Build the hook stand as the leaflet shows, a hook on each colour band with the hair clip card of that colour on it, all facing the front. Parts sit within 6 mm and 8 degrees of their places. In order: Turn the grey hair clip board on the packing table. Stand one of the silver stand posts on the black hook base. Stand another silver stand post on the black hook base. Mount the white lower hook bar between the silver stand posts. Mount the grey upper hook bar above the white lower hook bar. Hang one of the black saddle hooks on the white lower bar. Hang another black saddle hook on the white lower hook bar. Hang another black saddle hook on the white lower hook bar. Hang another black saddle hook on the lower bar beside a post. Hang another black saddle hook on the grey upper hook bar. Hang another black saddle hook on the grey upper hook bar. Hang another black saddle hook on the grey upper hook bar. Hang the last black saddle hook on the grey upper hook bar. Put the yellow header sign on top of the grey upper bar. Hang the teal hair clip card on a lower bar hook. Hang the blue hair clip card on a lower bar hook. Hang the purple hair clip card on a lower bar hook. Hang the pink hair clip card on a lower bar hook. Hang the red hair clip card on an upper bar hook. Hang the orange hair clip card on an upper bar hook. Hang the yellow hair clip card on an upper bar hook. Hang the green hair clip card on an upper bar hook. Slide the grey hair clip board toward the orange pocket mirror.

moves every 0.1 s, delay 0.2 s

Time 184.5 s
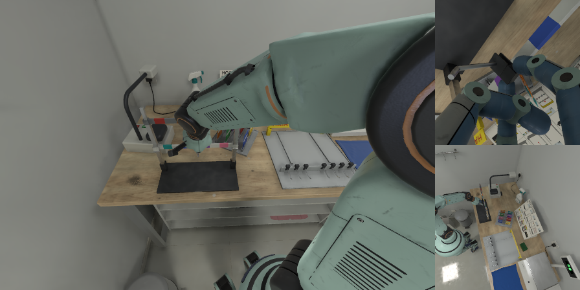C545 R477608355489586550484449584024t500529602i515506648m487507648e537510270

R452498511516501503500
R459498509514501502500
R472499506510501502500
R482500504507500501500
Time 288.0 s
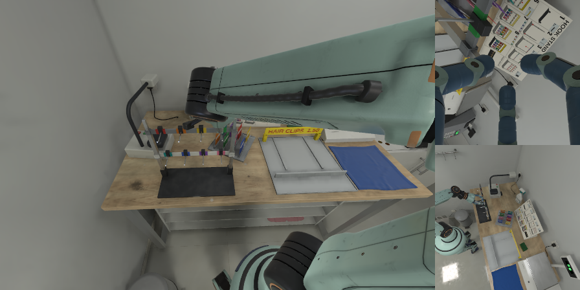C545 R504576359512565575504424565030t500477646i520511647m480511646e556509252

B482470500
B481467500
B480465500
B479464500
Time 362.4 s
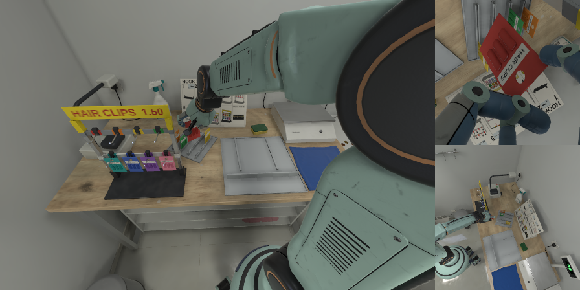C545 R479594368468584543450446568059t500529603i537521647m464521647e538509270

R470489460500509502500
R465491464500509502500
R462494469500508502500
R457498477499508502500
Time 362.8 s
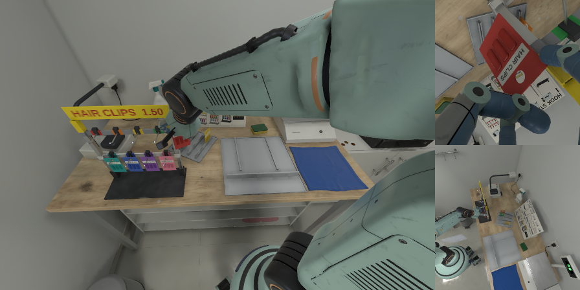C545 R469588349474583549460444573059t500529603i537521647m464521647e546508262

R455501484499508501500
R452505490499508500500
R449507495499508501500
R446509498499508501500
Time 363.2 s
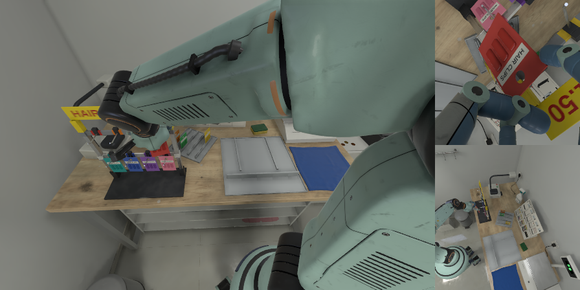C545 R448587338480583552471444578059t500529603i537521647m464521647e534509271

R446509500499508500500
R447510500500507500500
R446510500500507500500
R447509500500508501500
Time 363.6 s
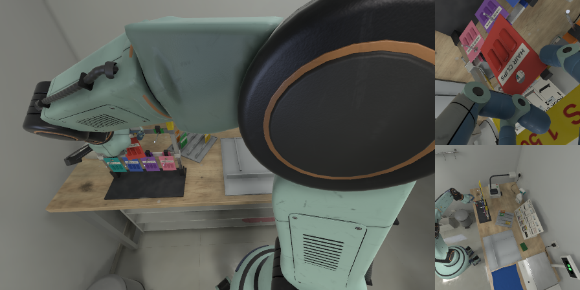C545 R428590337487584553480445581059t500529603i537521647m464521647e516514276

R449509500500508501500
R453508501500506500500
R460507501500505500500
R471505500500504501500
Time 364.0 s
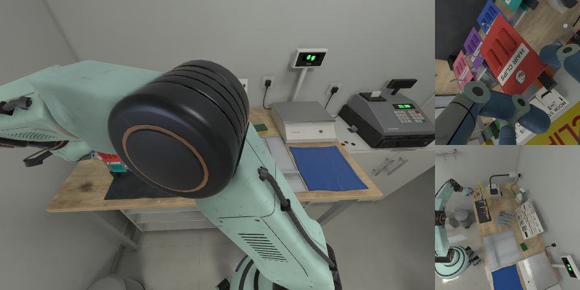C545 R404595336494584554490446583059t500529603i537521647m464521647e492527281

R484502500
R493500500
R499500500501500500500
hold
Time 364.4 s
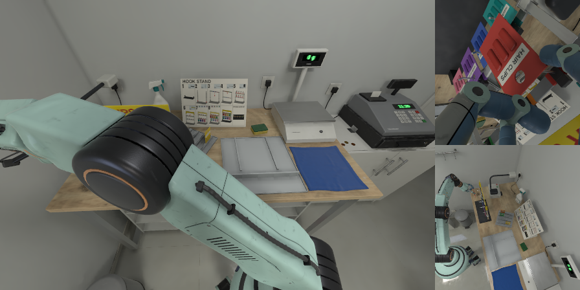C545 R391597336497584554495446584059t500529603i537521647m464521647e478539282

R500500500
hold
R500500502
R500500505
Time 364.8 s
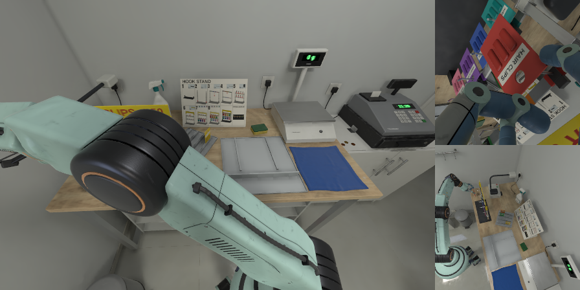C545 R391597336497584554495446584059t500529603i537521647m464521647e478539282

R499501509499499500500
R499502512
R499503513500499500500
R499503513
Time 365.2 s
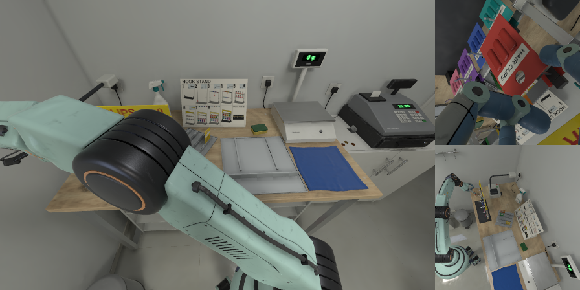C545 R391597339497584554494446584059t500529603i537521647m464521647e477541284

R499503514
R499503516
R499502517
R499502516
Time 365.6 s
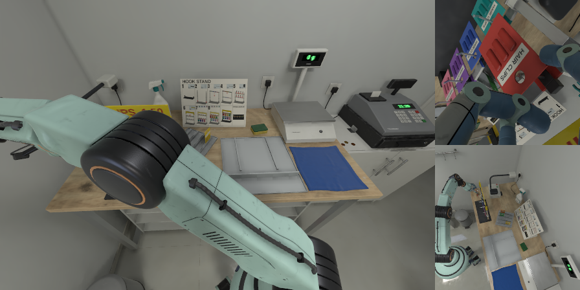C545 R390599345497584554494446584059t500529603i537521647m464521647e476542286

R499501512
R499501508
hold
hold
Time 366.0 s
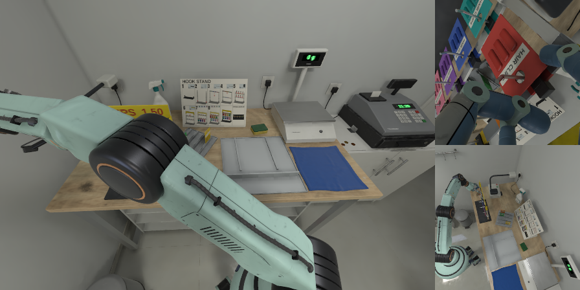C545 R390599351496584553494446584059t500529603i537521647m464521647e475546289

hold
Ri504502500m496502500
hold
Ri504502500
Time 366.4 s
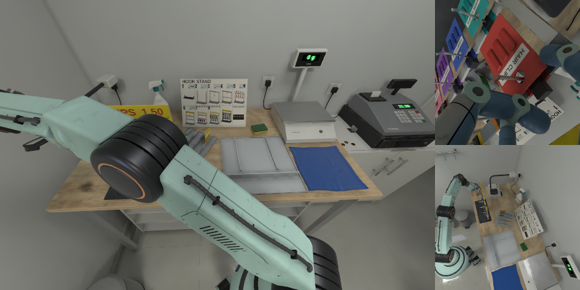C545 R390600352496584554494446584059t500529603i537521647m464521647e474546289

Rm497502500
Rm497502500
hold
hold
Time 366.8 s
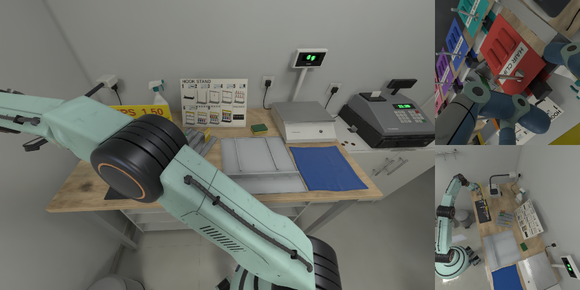C545 R390600352496584554494446584065t500529603i540523647m460523647e474546289

Ri500500499
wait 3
R500497499
R501493497
R502487494500499499500
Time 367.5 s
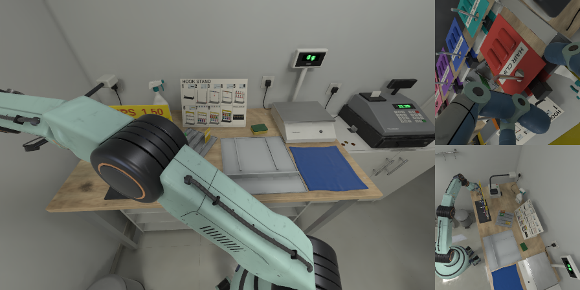C545 R390600352496584554494446584066t500528603i541523646m458524647e474546289

R505484492
R515485492500498500500
R528489494499495501500
R542493496499493501500
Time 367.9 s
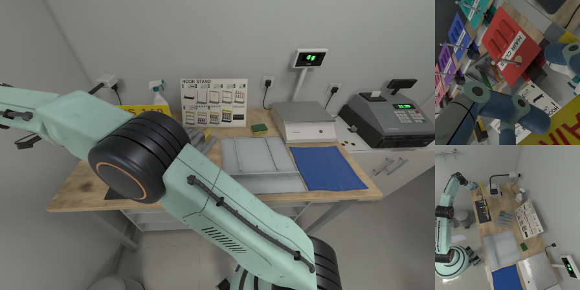C545 R392594349496584554492446584067t500529603i541523646m458524647e476544288

R551497497499492500500
R554500497499491500500
R553501497498491500500
R553500498498492500500
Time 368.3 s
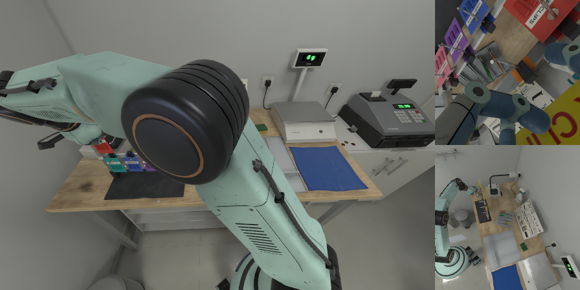C545 R410591348489584552484446583067t500529603i541523646m458524647e495526285

R554500498498492500500
R554500497499491500500
R554500497499491500500
R553500498498491500500
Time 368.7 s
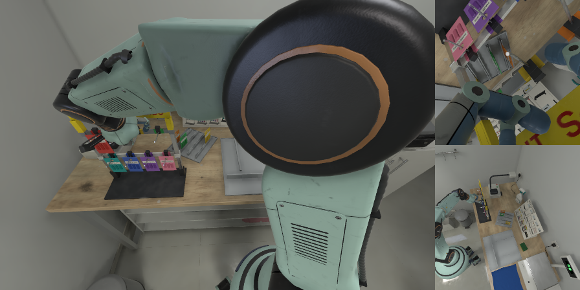C545 R434591347481585549473448581067t500529603i541523646m458524647e518514279

R552500499498492500500
R549502503499492500500
R545504508500492499500
R539506516500492499500
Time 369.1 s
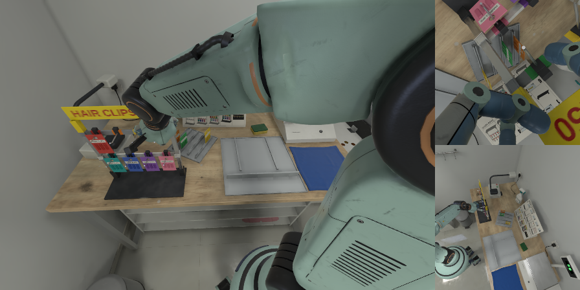C545 R457591346473585545463448577067t500529603i541523646m458524647e538509269

R534508523500492500500
R527511532501492500500
R522513538502492500500
R515516543502492500500
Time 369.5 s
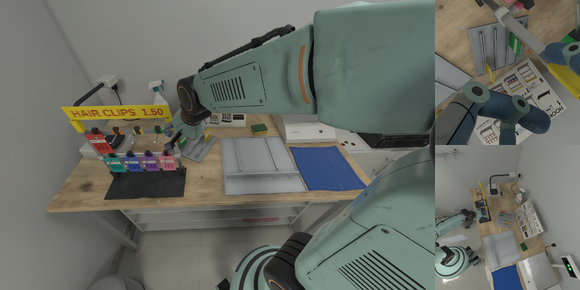C545 R473594354467585541454448572067t500529603i541523646m458524647e543508263

R509518544502492500500
R502521543502492500500
R496524540502492501500
R488526536503492501500
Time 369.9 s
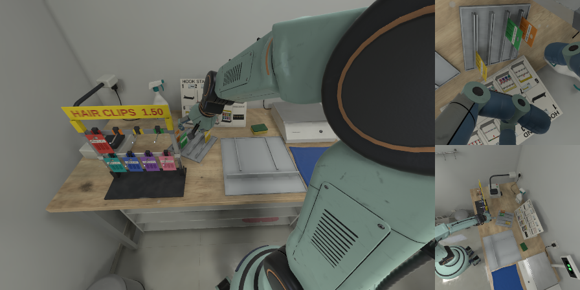C545 R479603375461584538446446564067t500529603i541523646m458524647e534511280

R481528534503491501500
R475530531502491501500
R472531530502492501500
R471531530502491500500
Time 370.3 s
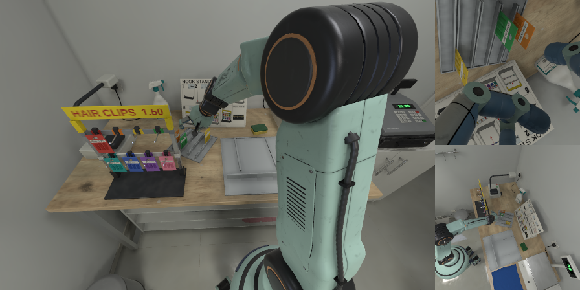C545 R473614389455582535439443556067t500528603i541523646m458524647e529516294

R470532530502491501500
R469533530502491501500
R470531529502491501500
R472528526502492501500
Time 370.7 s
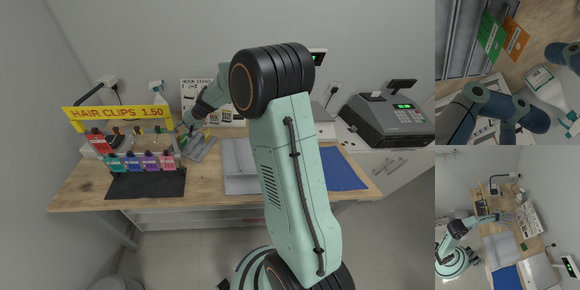C545 R459630404450581530432442546067t500529603i541523646m458524647e519532317

R476523522502493501500
R483516515502495501500
R490509508
R495504503501499501500
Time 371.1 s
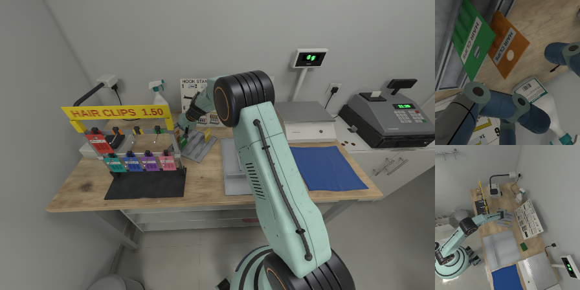C545 R450640413447581526429441538067t500529603i541523646m458524647e514543327

hold
hold
hold
R499503500
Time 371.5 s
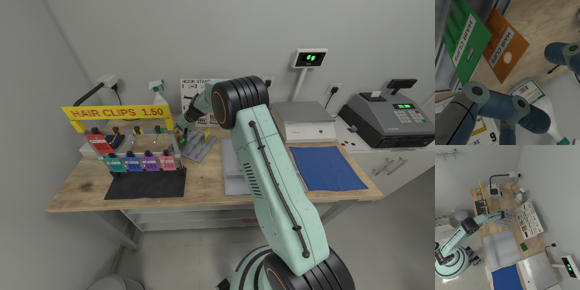C545 R448641415446580526429440536067t500529603i541523646m458524647e513547329

R499507500500500499500
R499513500
R499516499
R499513499
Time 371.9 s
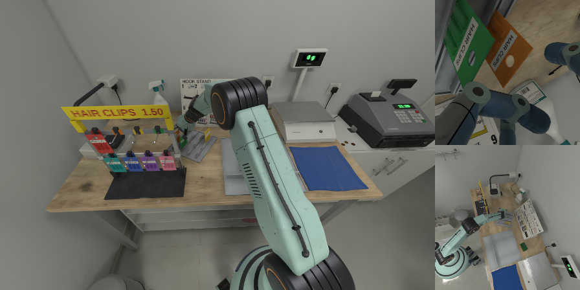C545 R448644415446580526428440536067t500529603i541523646m458524647e512548330

R499509500500501500500
hold
hold
hold
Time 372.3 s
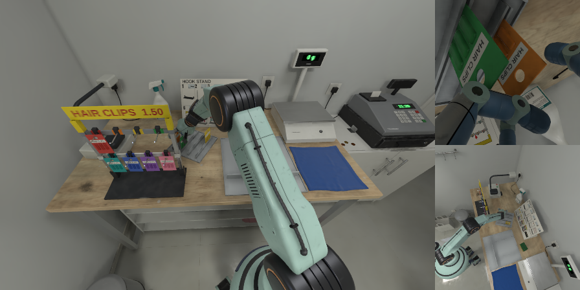C545 R447649415447580526429440537067t500529603i541523646m458524647e511550331

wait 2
Ri498499501m501499500
Ri497498500m504498500
hold
Ri496498500m504498500
Rm504498499
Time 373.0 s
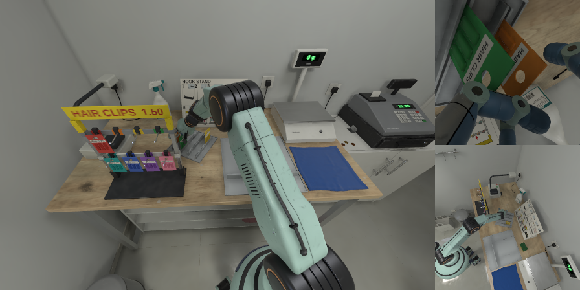C545 R447648415447580527429440537065t500529603i539523647m459524647e511550331

Ri497499500m504498499
Ri497499500m504497500
Ri496498500m503498500
Rm503498500
Ri495499499m504498499
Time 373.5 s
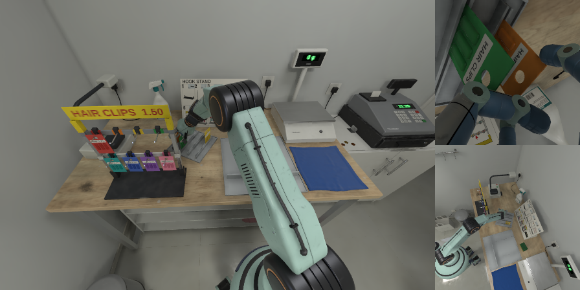C545 R447648415447580527429440537059t500529603i536520647m463521647e511550331

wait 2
R500497500
R501492500
R501485500
R502478500
R506469500499502499500
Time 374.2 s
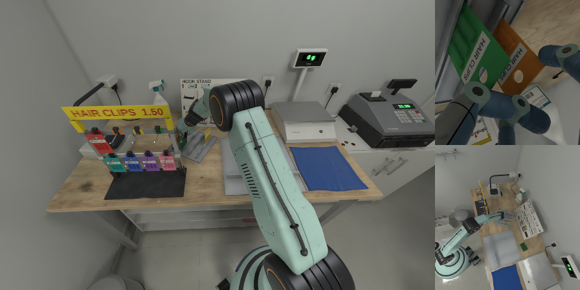C545 R448646415447580526429440537059t500529603i536520647m463520647e512548330

R511463500499505499500
R515457500499507500500
R519455498498508500500
R521458493498508499500
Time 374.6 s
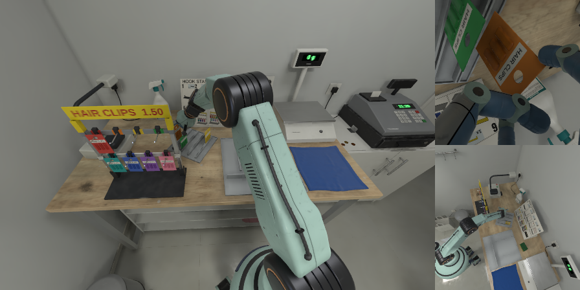C545 R451632415449581529430441541058t500529603i536520647m463519647e515540324

R521462487498509499500
R521467479498510499500
R522471472498510499500
R522476464499510499500
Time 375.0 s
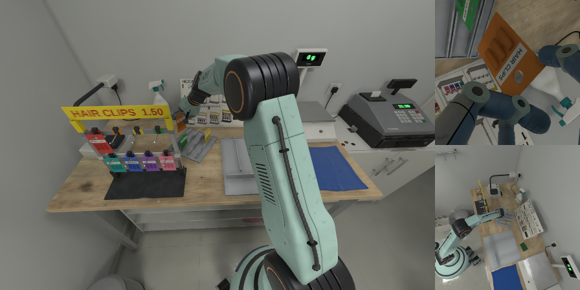C545 R460614411453582533436443551058t500529603i536520647m463519647e521528313

R522481459499510499500
R522484456499510500500
R521485455499510500500
R520485455498510499500
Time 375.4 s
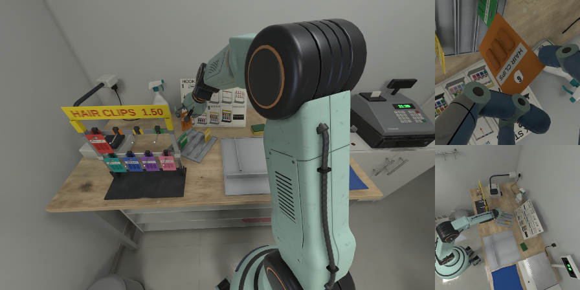C545 R469604397459583538444444560058t500529603i536520647m463519647e526518299

R517487455498510499500
R510489454498510499500
R503492455499509499500
R495496455499509500500
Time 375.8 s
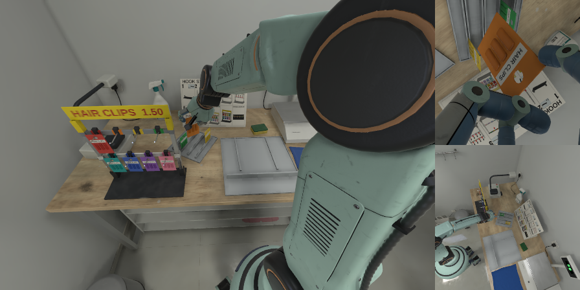C545 R478598377465583544454444569058t500529603i536520647m463519647e535510277

R487499454499509500500
R480501454498508500500
R476502456498507501500
R471503460499508501500
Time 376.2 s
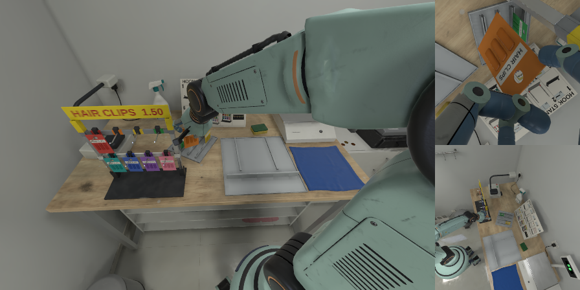C545 R477595357472583548464445575058t500529603i536520647m463519647e543508263

R466504466499508501500
R462503474499508501500
R459502482499508500500
R454502490498508500500
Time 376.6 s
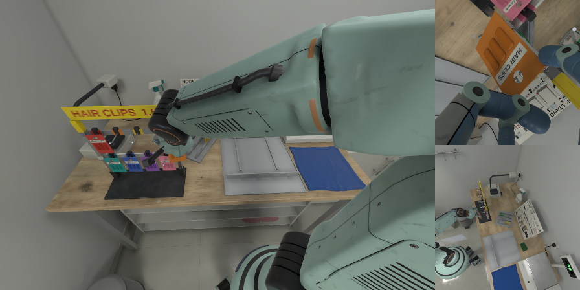C545 R463596338478584550474445580058t500528603i536520647m463519647e543508266

R450502497499508500500
R448501502499508500500
R448500504499508501500
R447500505500508501500
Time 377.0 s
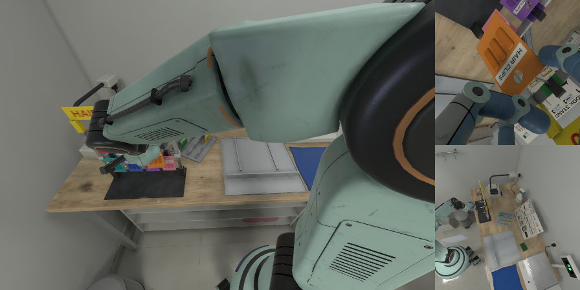C545 R445597334485584552483446583058t500529603i536520647m463519647e530510272

R447500505500507500500
R453501505500506500500
R462501504500505501500
R474500503500504501500
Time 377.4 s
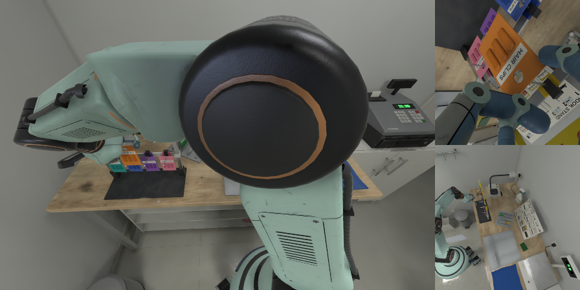C545 R419597336492585552494447585058t500529603i536520647m463519647e503520280

R484500501
R492500500501501500500
R498499500
hold
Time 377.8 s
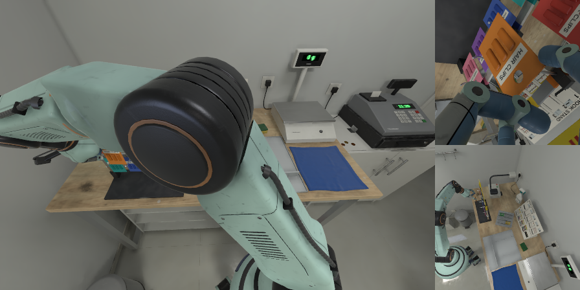C545 R410598337495585552498448585058t500529603i536520647m463519647e495525281

hold
R500500503500499501500
R500500505499499501500
R500500509499498501500
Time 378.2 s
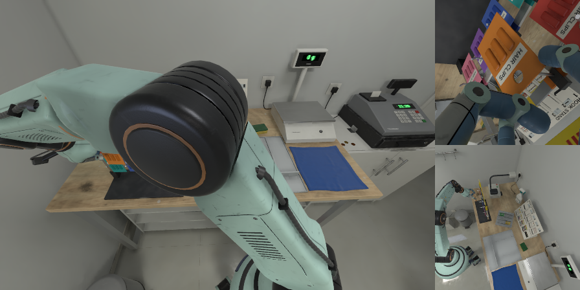C545 R409597338495585553499447585058t500529603i536520647m463519647e495525281

R500500513499498502500
R500501514499499503500
R500503513499499504500
R500503514499499504500
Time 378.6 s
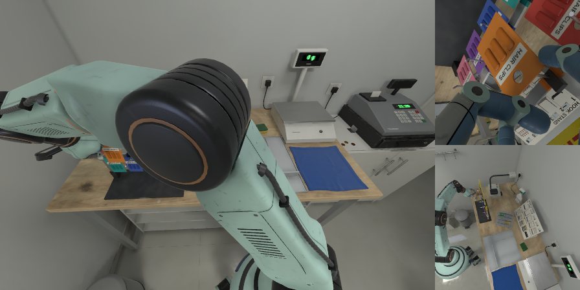C545 R409597341492585552498448585058t500529603i536520647m463519647e495525283

R500502515499500504500
R500500517500500503500
R501500517500500502500
R500500512500500502500
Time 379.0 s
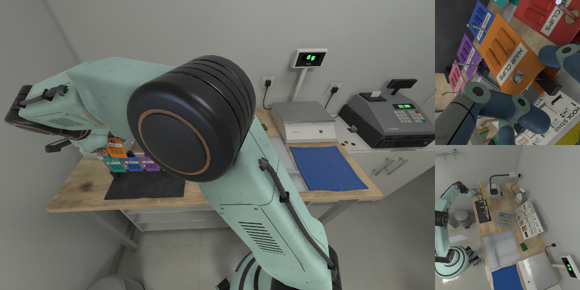C545 R408598347487586550500450586058t500529603i536520647m463519647e496525285

R500499508
hold
hold
hold
